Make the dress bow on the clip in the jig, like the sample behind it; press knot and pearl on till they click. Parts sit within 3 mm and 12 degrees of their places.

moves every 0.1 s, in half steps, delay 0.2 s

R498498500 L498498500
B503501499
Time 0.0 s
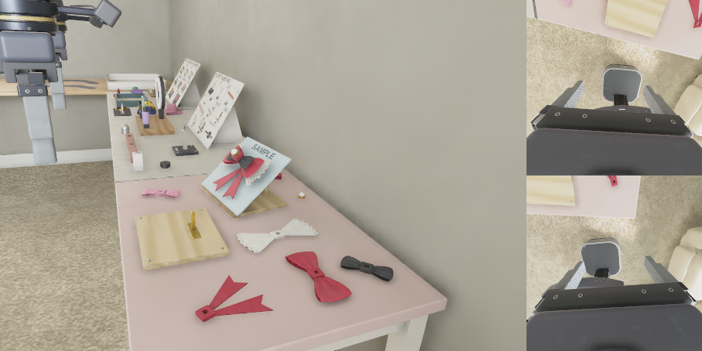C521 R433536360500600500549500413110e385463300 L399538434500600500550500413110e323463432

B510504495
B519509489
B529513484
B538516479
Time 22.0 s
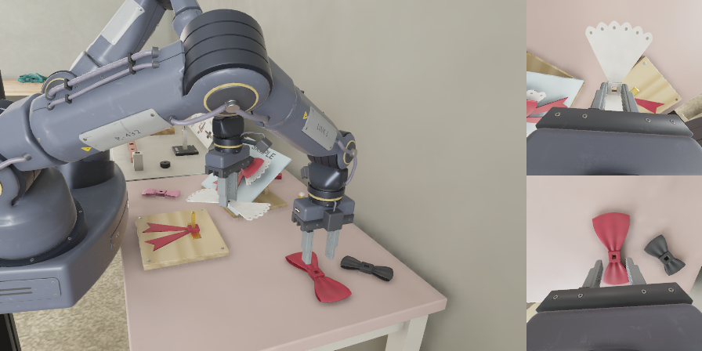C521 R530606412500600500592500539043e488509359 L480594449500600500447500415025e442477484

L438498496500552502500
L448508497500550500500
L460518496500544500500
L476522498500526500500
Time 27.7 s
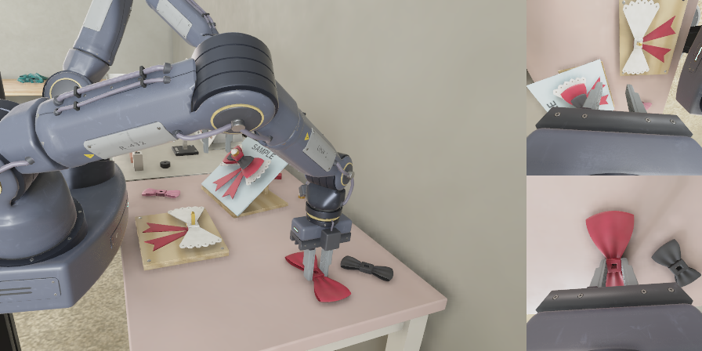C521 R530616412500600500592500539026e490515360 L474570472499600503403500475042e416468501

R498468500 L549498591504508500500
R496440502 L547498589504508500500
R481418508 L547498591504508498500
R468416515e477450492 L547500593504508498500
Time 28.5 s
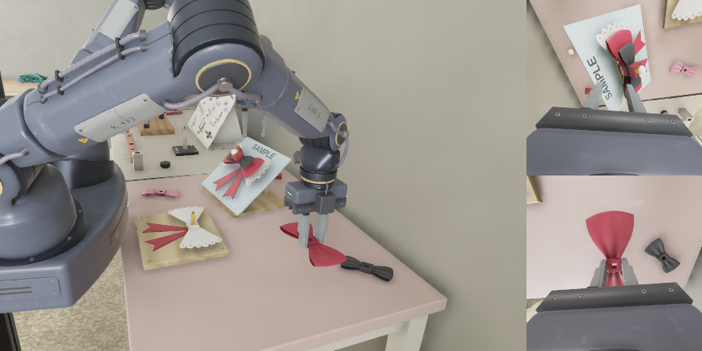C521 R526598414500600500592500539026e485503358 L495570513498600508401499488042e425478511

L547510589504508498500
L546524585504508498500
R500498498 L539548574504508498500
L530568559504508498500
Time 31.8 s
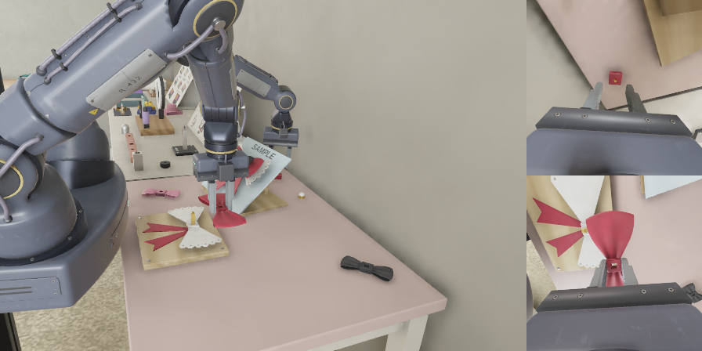C521 R476595441501600500593499538026e477490376 L515606549500599514400500506042e447511524

R443508526
R466514515
R490518503
R498512498
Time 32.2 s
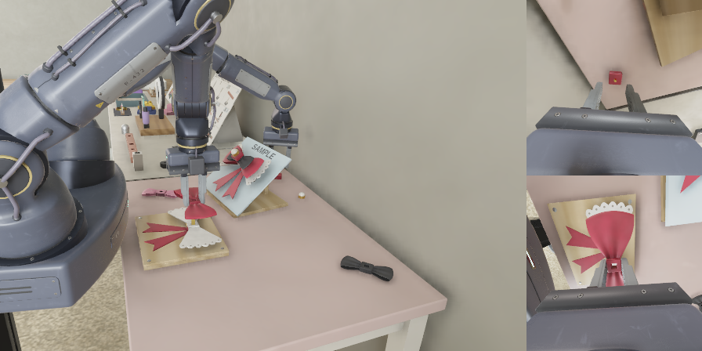C521 R461596448500600500593500538026e473488388 L515606549500599514400500506042e447512524

hold
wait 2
R500500498
R502504498
R502506496
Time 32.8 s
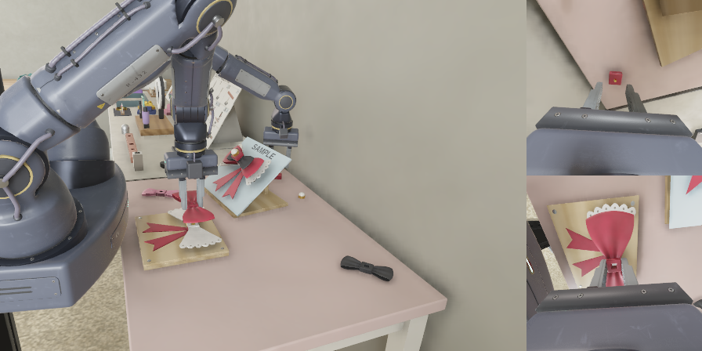C521 R461598448500600500593500538026e474489390 L515606549500599514400500506042e447511524

R500508498
R498510498e510514501
R498510498e510514501
R498510498e506508503
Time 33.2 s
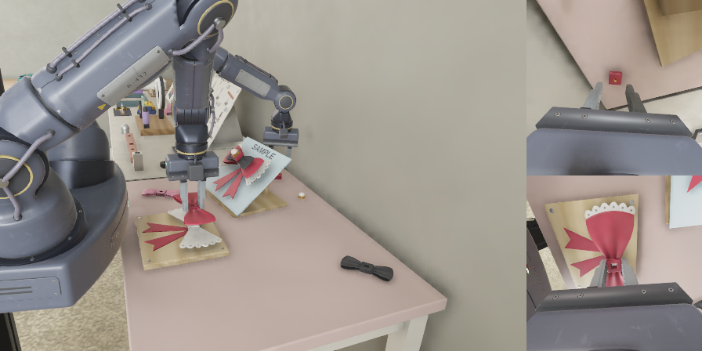C521 R461599448500600500593500538026e474490390 L515606549500599514400500506042e447511524

R498510498e503506506
R498510498e503506506
R498510498
R498510498
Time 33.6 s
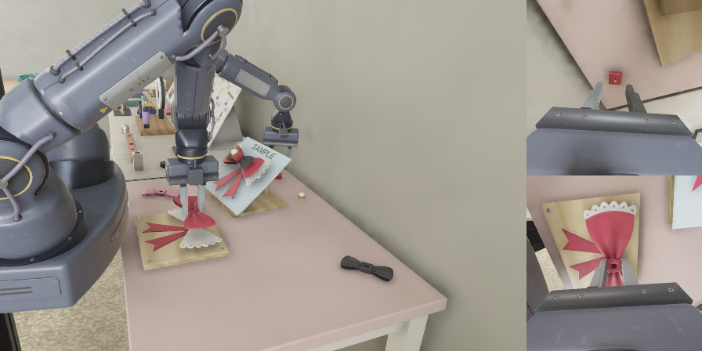C521 R461602448500600500593500538026e475492391 L515606549500599514400500506042e447511524

R498510498
R498510498
R498508500
R498508498
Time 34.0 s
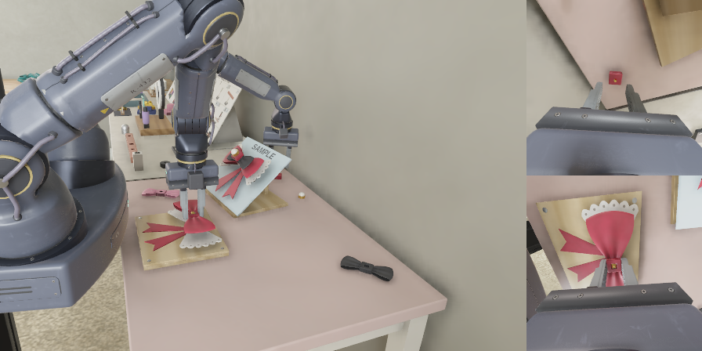C521 R461604448500600500593500538026e476493392 L515606549500599514400500506042e447511524

R498510498
R498510498
R500510498
hold
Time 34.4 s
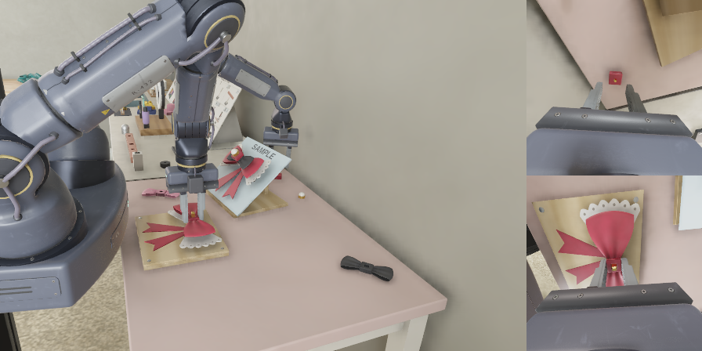C521 R461607448500600500593500538026e476494393 L515606549500599514400500506042e447511524

hold
hold
R498498500500500500517
hold
hold
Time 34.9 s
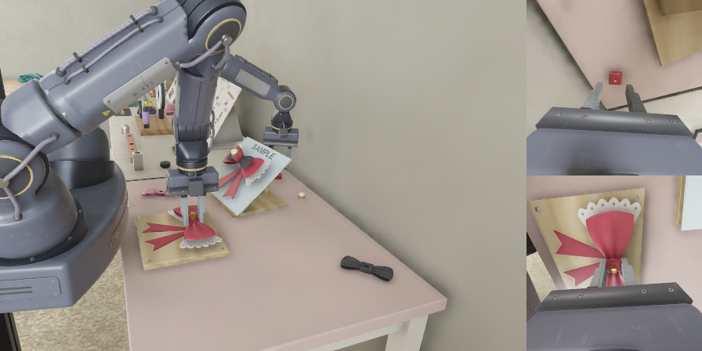C521 R461608448500600500593500538026e477495394 L515606549500599514400500506042e447511524

hold
hold
hold
hold
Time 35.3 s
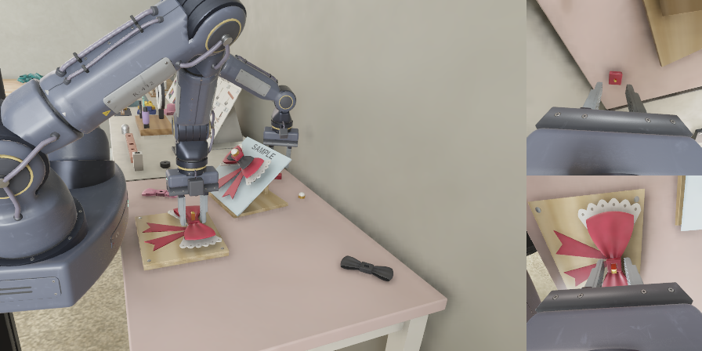C521 R461608448500600500593500538043e477495394 L515606549500599514400500506042e447511524

hold
R498470496
R502440496500498500500
R525426491498490500500
R550430483498484500500
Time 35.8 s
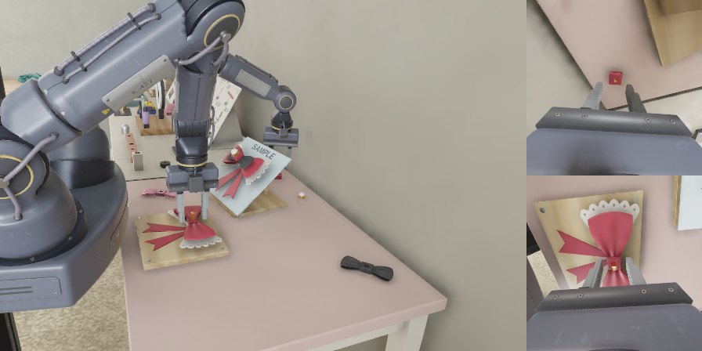C521 R461604448500600500593500538043e476493393 L515606549500599514400500506042e447511524

R573450475498482500500
R587470471496482498500
R594486469496482498500
R596494470496480498500e524526466
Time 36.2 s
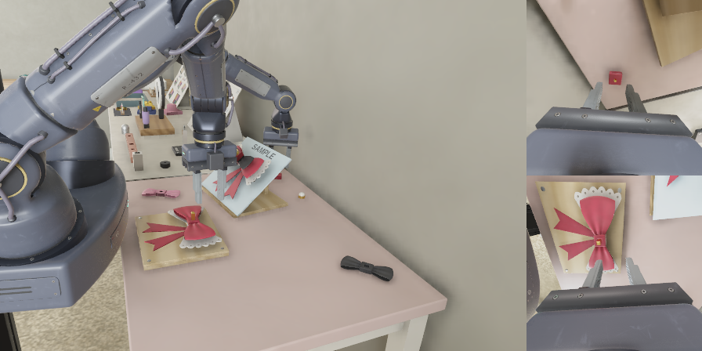C521 R474591445500600499587500549043e475489381 L515606549500599514400500506042e447512524

R596500470496480498500e523530470
R598500470496482496500e521528476
R598498470496482496500
R596498470498480498500
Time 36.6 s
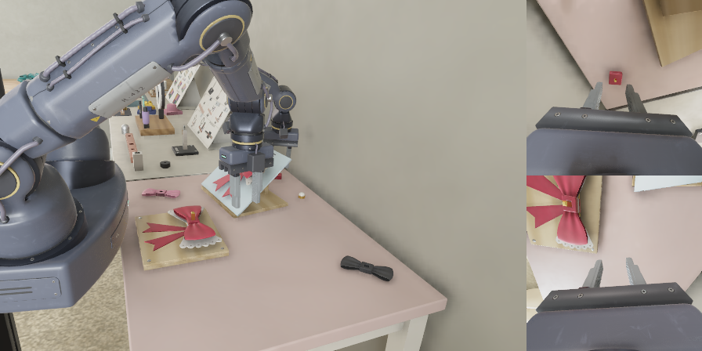C521 R495590438502600496579501561043e480493374 L515606549500599514400500506042e447512524

R596500470498480496500
R598500470496482496500
R596500470496482496500
R596498470498482496500
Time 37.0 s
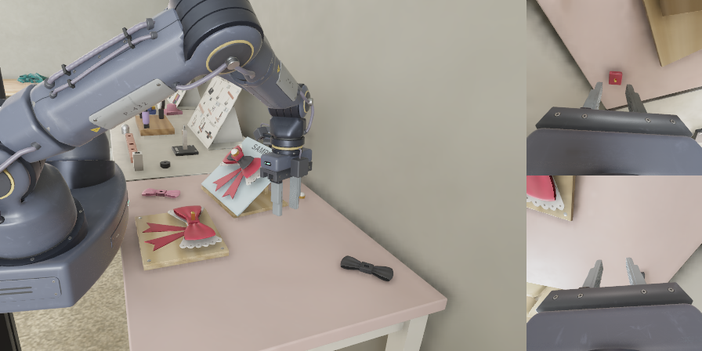C521 R517590432505600495570500572043e483499370 L515606549500599514400500506042e447511524

R596500470498482496500
R598504470498480496500
R595516472498480496500
R589528473498482496500e524566521
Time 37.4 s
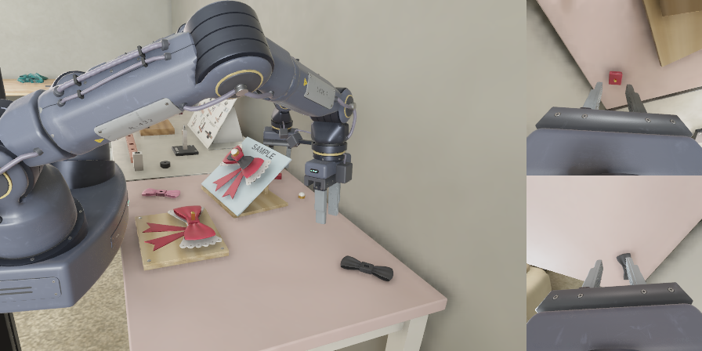C521 R538590426507600494559501580043e487506370 L515606549500599514400500506042e447511524

R573548477498482496500
R550560485499484494500
R527554493499488494500
R510540497500492496500
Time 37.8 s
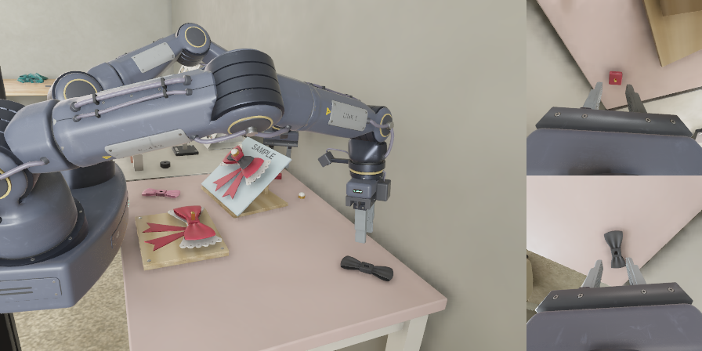C521 R556598421510599494548501588043e492519374 L515606549500599514400500506042e447511524

R500520498500496498500
R498506500
hold
hold
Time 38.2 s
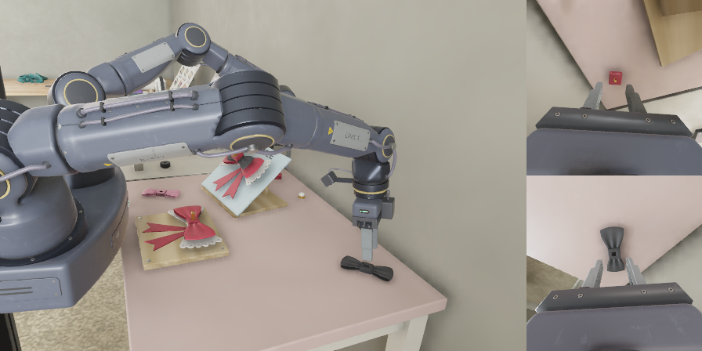C521 R559606420512599494543500590043e493525375 L515606549500599514400500506042e446511524

R496518500
R496536498
R498540498
R500532498
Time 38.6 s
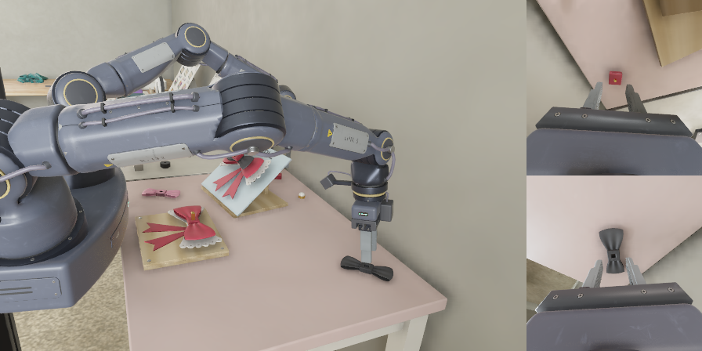C521 R558609420512599494543500590043e493526375 L515606549500599514400500506042e446511524

R498522498
R498512498
R498504498
hold
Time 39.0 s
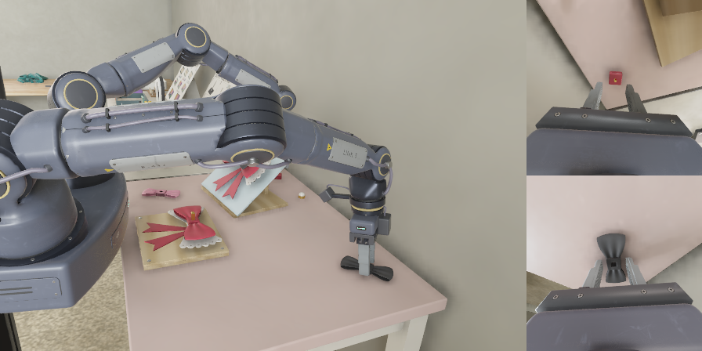C521 R559615420512599494543500590043e494530376 L515606549500599514400500506042e447511524

R498500498500498500460
R498498500500498500460
R498498500500500500460
hold
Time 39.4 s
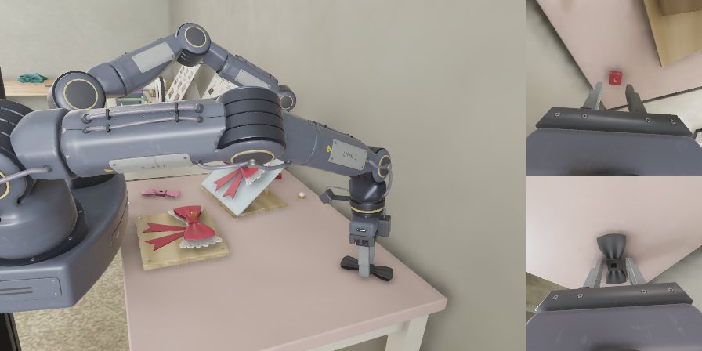C521 R559616420512599494542500591043e494531376 L515606549500599514400500506042e446511524

R498498498500500500467
hold
R498494498
R496468498500502500500
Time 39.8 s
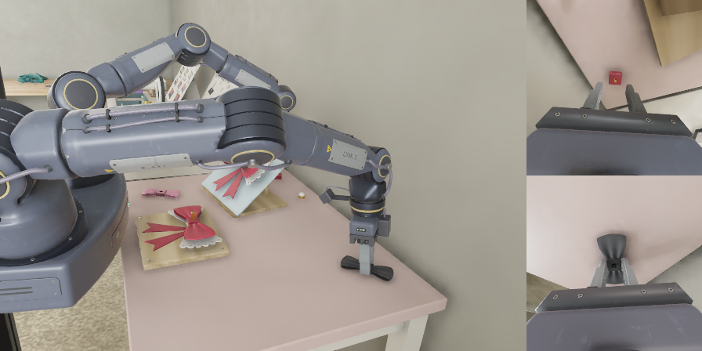C521 R559616420512599494542501591026e494531377 L515606549500599514400500506042e446511524

R494438499500504500500
R479416506502510500500e491452487
R465418508500516500500e489450485
R474446503e491464493
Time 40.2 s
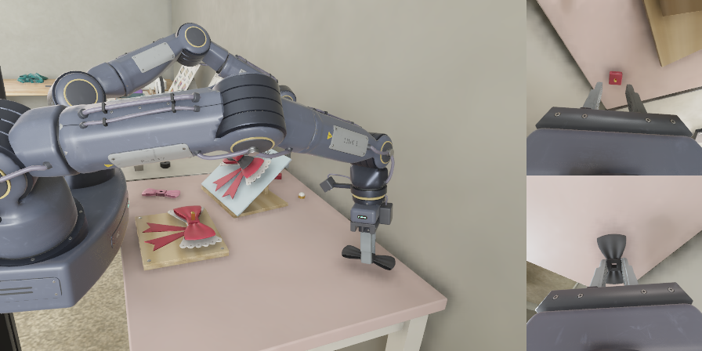C521 R558607420512599494545500589026e493526376 L515606549500599514400500506042e446511524

R488480501500504500500
hold
hold
hold
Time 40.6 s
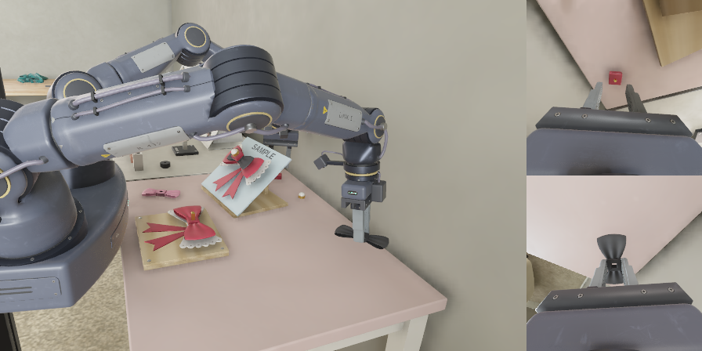C521 R553598421512599493551500586026e492518373 L515606549500599514400500506042e447511524

hold
R469496507500506500500
R436494518500512500500
R413492523500516500500
R401494526500520502500
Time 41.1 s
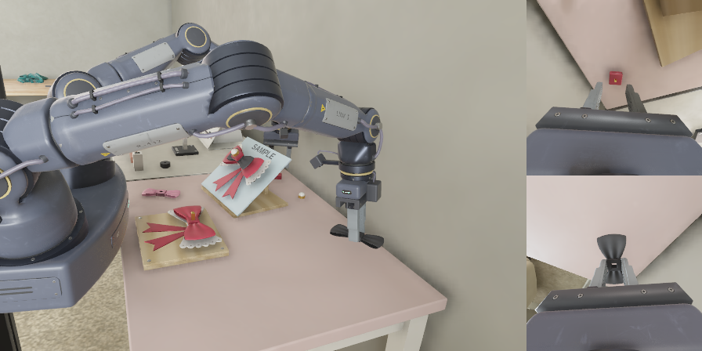C521 R549598423512599492553500585026e491517373 L515606549500599514400500506042e447511524

R395494527500522502500
R394494529500522500500e483464506
R394492529500520500500
R394492529500520502500
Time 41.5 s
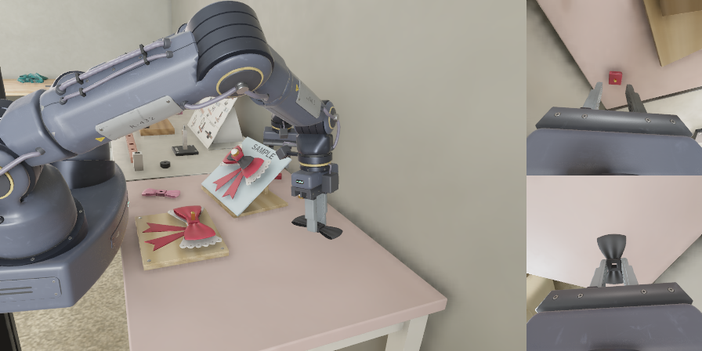C521 R528597429511599491565500576026e487506372 L515606549500599514400500506042e447511524

R397494528500522502500
R394494529500522500500
R394492529500520500500
R397494528500520502500e483482530
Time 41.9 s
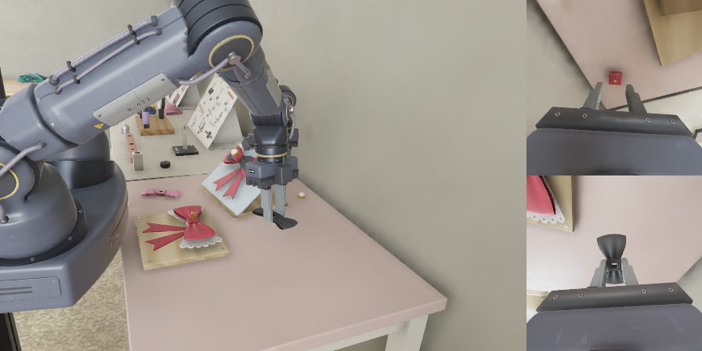C521 R505595435509599489577500564026e483498376 L515606549500599514400500506042e447511524

R395494527502522502500e483484532
R394494529502522500500e480484538
R397494528500520500500
R401498526500520502500
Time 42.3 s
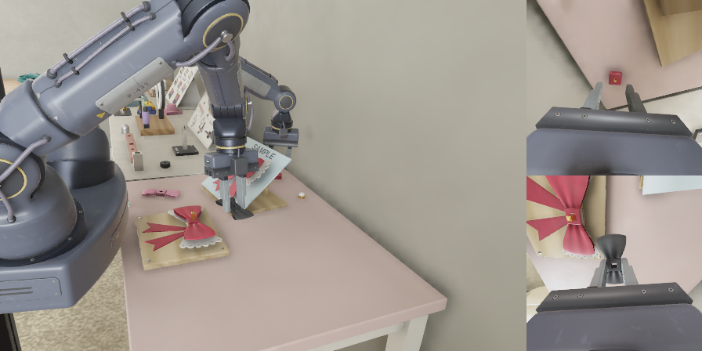C521 R483594442507599488586500552026e478493383 L515606549500599514400500506042e447512524

R419504522500518502500
R440510514500512500500
R465516506500506500500
R488518501
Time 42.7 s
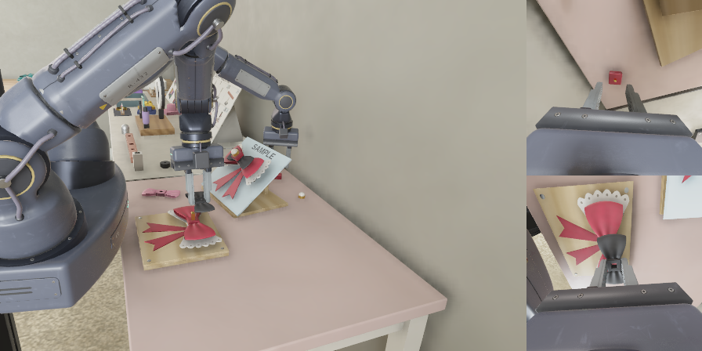C521 R464595448506599487592500539026e473490392 L515606549500599514400500506042e447512524

hold
R500504498
hold
hold
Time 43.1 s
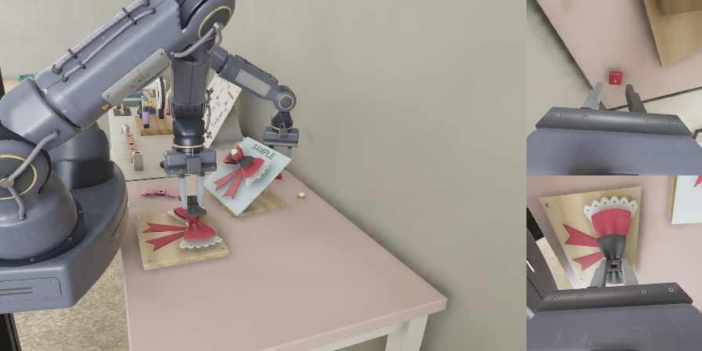C521 R461598448505599487593500538026e472491396 L515606549500599514400500506042e447512524

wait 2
R500502498
R500506498
R498508498
R498508498
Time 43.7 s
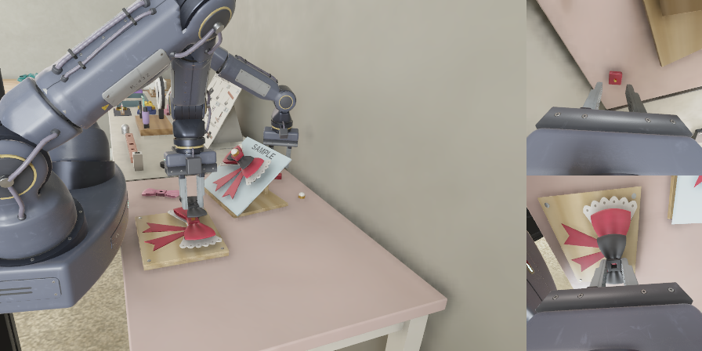C521 R461598448505599487592500538026e473491396 L515606549500599514400500506042e447512524

R498510498
R498510498
R498508498
R498508498
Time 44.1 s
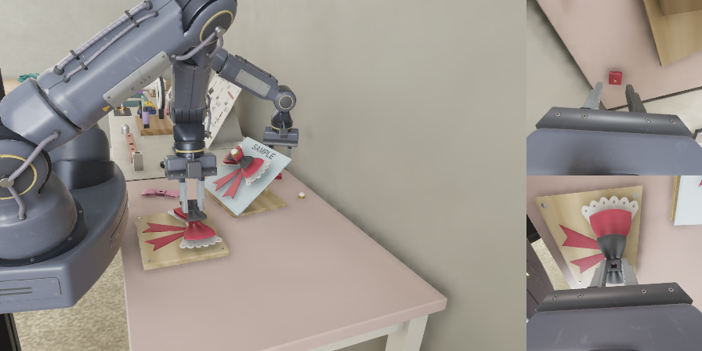C521 R461601448505599487593500538026e473492398 L515606549500599514400500506042e447512524

R498510498
R498508498
R498508498
R498508498
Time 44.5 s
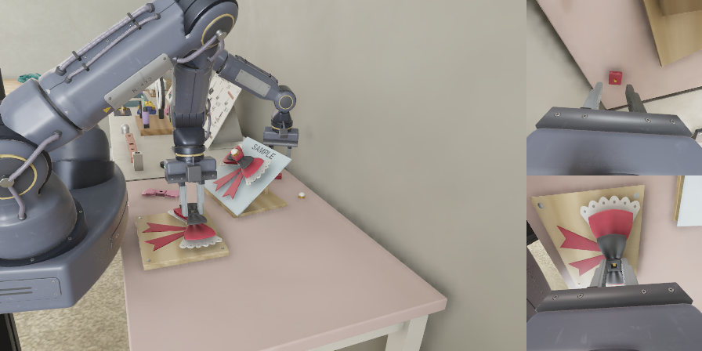C521 R461603448505599487592500538026e473493399 L515606549500599514400500506042e447512524

R500508498
R500506498
hold
hold
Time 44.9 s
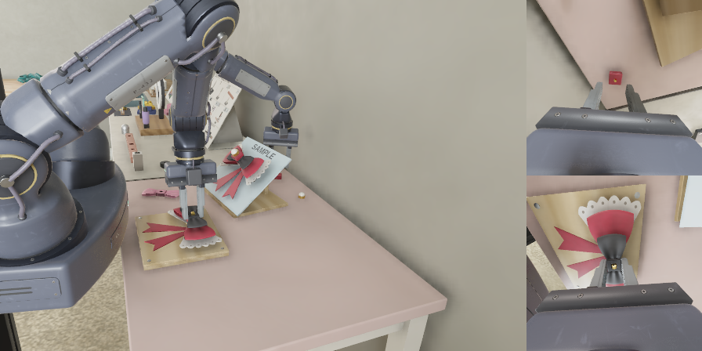C521 R461605448505599487592500538026e474494400 L515606549500599514400500506042e447512524

hold
R498498500500500500517
hold
hold
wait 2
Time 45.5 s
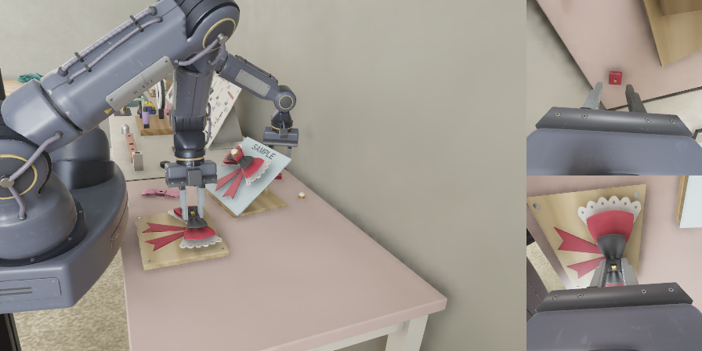C521 R461605448505599486593500538033e474495400 L515606549500599514400500506042e447512524

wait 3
R498472496 L496516498
R501442490 L496534498
R509426471e494462441 L494540497
R519428452 L496532498
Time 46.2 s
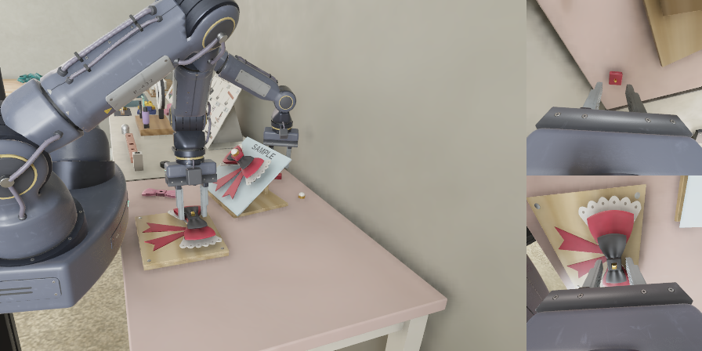C521 R461603448505599487593500538043e473493399 L515607549500599514400500506042e447512524

R527446430 L498522498
R531466415 L498514498500500498460
R536482407 L498506500500500498460
R536494407 L498498500500500500460
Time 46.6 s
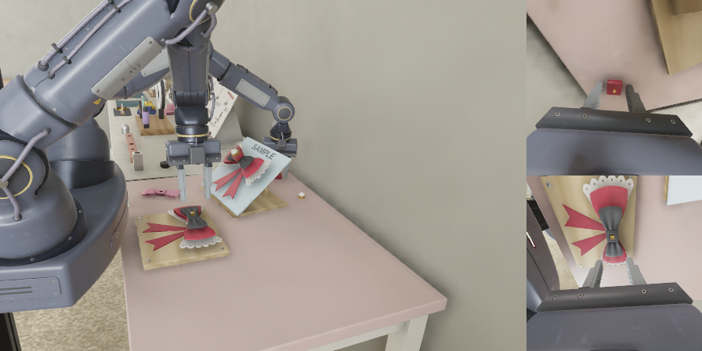C521 R465588439505599487592500538043e471484383 L514615549500599514400500506042e448516525

R536498405500500500500
R536498407
R533498409 L498498498500500500470
R530500421e478496439 L498498498
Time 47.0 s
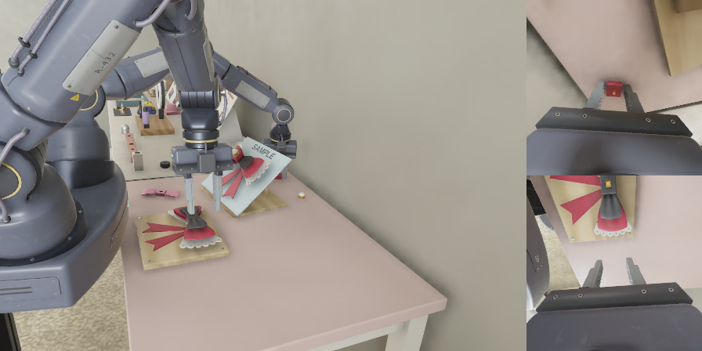C521 R473586419505599487592500538043e467479365 L514616549501599514400500506030e448517525

R524500438
R517500453 L498492498
R506498477 L498464498500498500500
R501498492 L498434498
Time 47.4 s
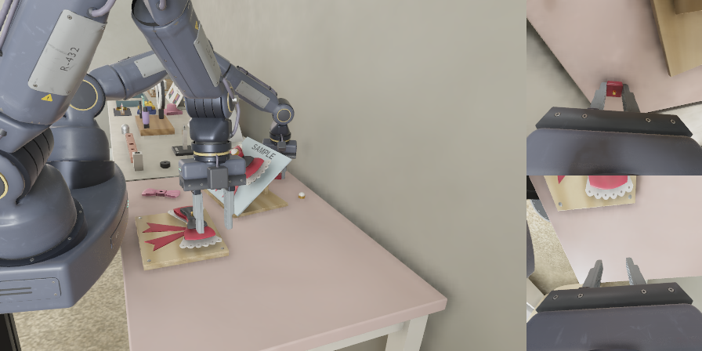C521 R480586401505599487592500538043e461477351 L514616549501599514400500506027e448517525

L497412494500496500500
L497406490500492500500
L497436490
hold
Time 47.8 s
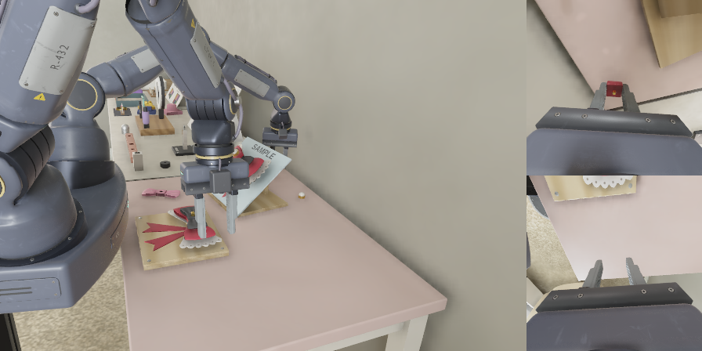C521 R481586399505599487592500538043e460477349 L514604548501599514400500504027e446509524

hold
hold
L498498500
hold
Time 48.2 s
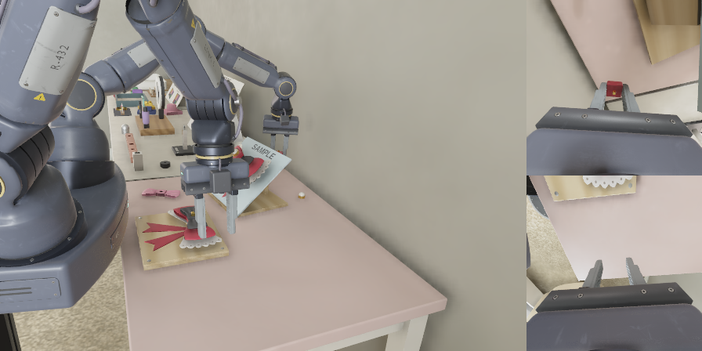C521 R481586399505599487592500538043e460477349 L514596547500599514400500501027e444505522

L498480498
L496448496500496500500
L491420485500494500500
L485406472500492500500
L475414453500490500500
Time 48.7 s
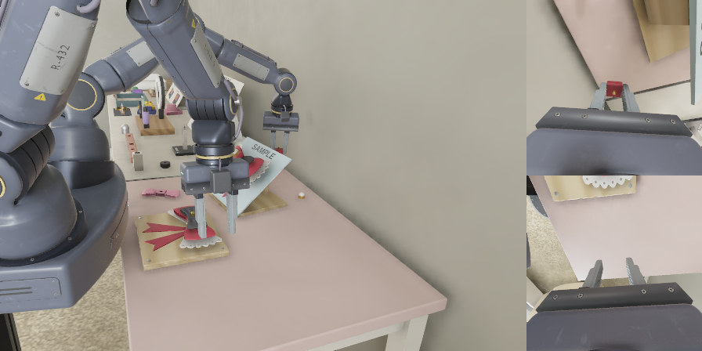C521 R481586399505599487592500538043e460477349 L514591547500599514400500500027e443503522

L463428432500492500500
L454452417500492500500
L449474406500490502500
L447490404500490502500
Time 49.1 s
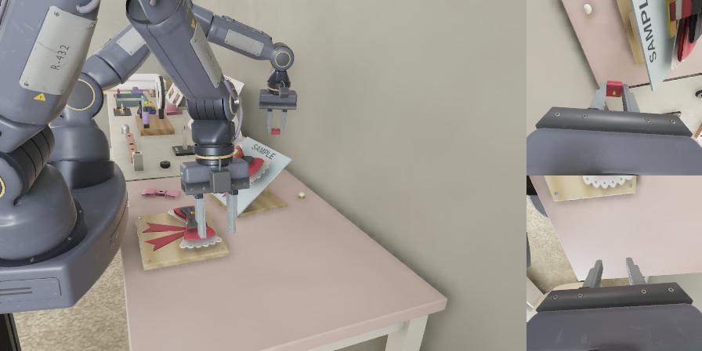C521 R481586399505599487592500538043e460477350 L509573538500599514400501494027e436489517

L446498402500492500500
L447500404498492500500
L446500400498492502500
L447498404500492502500
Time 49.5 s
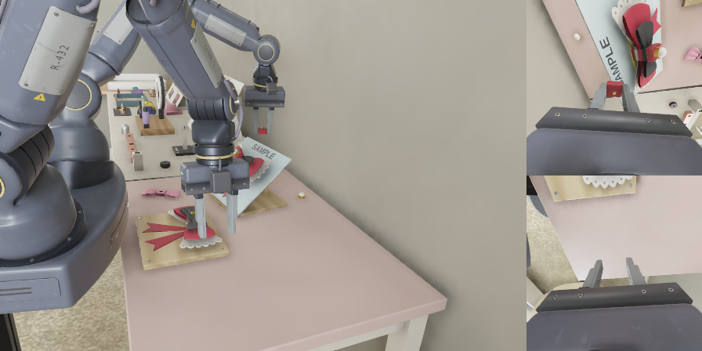C521 R481586399505599487592500538043e460477350 L498570517499599515401501487027e427478510

L448498402500492500500
L448498402498490500500
L448500402498490502500
L447500404500492502500
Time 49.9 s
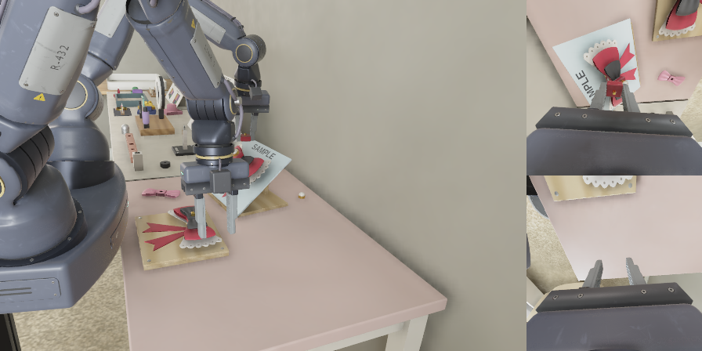C521 R481586399505599487592500538043e460477350 L487570496498599514402501481027e422472504

L447498404500492500500
L448500402500492500500
L449506406498492500500e512496479
L449524408498492500500
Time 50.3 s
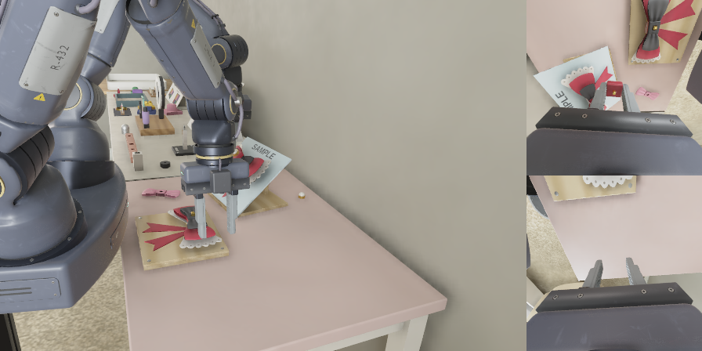C521 R481586399505599487592500538043e460477350 L475570474497599514403500474027e420469498

L454544417498490500500
L463566432500490502500
L473584453500492502500
L483586472498494500500
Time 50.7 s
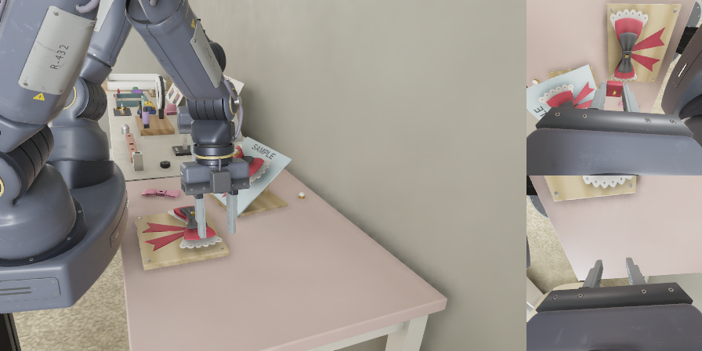C521 R481586398505599487592500538043e460477350 L465575455496599513405501468027e425468492

L491570487498494498500
L494552495
L498532500500498500500
L498518502
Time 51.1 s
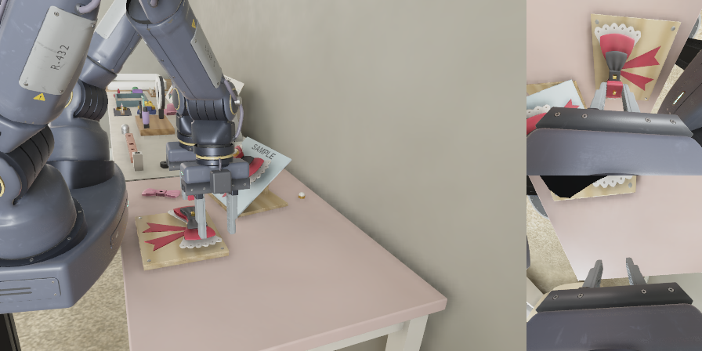C521 R481586398505599487592500538043e460477350 L461593448495599513407500463027e439474483

hold
L498500500
hold
hold
